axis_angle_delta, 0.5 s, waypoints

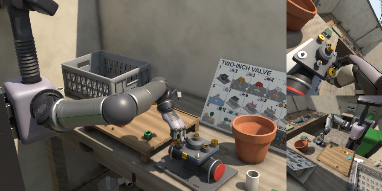R 429 -335 122, 0 1 -100, -2 -100 -1, 18, tips 12 24 104, 20 54 105, 5 55 105, -8 34 50. Base. Camera -179 -1133 768, 46 78 -42, 85 -53 -4

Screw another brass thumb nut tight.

position: 0.1 -0.1 0.0; rotation: -0.05 -0.03 1.00 6.5; gripper: 2.6; thumb: 0.0 -0.3 0.0; index: 0.0 0.4 0.0; middle: 0.0 0.3 0.1; ring: 0.0 0.0 0.1
base: 0.0 0.0 0.0
